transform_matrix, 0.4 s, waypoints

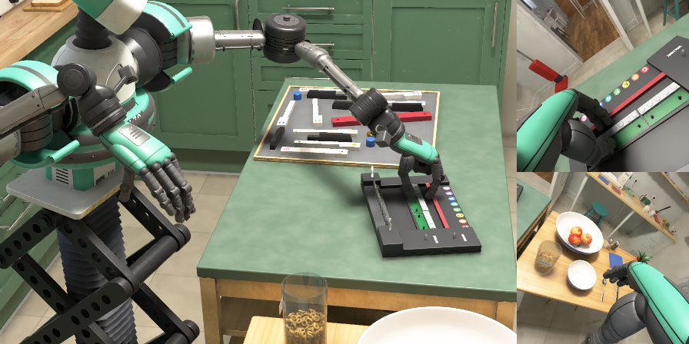R 403 -332 269, 1 0 -100, 100 1 1, 96, tips 15 -12 123, 21 106 124, 4 106 125, -13 107 122, -28 104 102. L 646 273 32, 2 2 -100, -90 -43 -3, 19, tips 15 -29 124, 24 -64 126, 6 -64 125, -10 -41 60, -21 -40 55. Base. Camera 1098 -1283 915, -42 78 -46, 89 45 -4
right matrix: -0.008 1.000 0.005 0.403 1.000 0.008 0.002 -0.332 0.002 0.005 -1.000 0.269; gripper: 0.096; thumb: 0.015 -0.012 0.123; index: 0.021 0.106 0.124; middle: 0.004 0.106 0.125; ring: -0.013 0.107 0.122; little: -0.028 0.104 0.102
left matrix: 0.434 -0.901 0.021 0.646 -0.901 -0.433 0.018 0.273 -0.007 -0.027 -1.000 0.032; gripper: 0.019; thumb: 0.015 -0.029 0.124; index: 0.024 -0.064 0.126; middle: 0.006 -0.064 0.125; ring: -0.010 -0.041 0.060; little: -0.021 -0.040 0.055
base: 0.000 0.000 0.000

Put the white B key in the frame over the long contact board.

right matrix: -0.008 1.000 0.005 0.402 1.000 0.008 0.002 -0.331 0.002 0.005 -1.000 0.269
left matrix: 0.547 -0.837 0.016 0.623 -0.837 -0.546 0.018 0.316 -0.007 -0.023 -1.000 0.085; gripper: 0.023; thumb: 0.015 -0.027 0.124; index: 0.024 -0.066 0.126; middle: 0.006 -0.065 0.125; ring: -0.010 -0.040 0.064; little: -0.021 -0.039 0.058
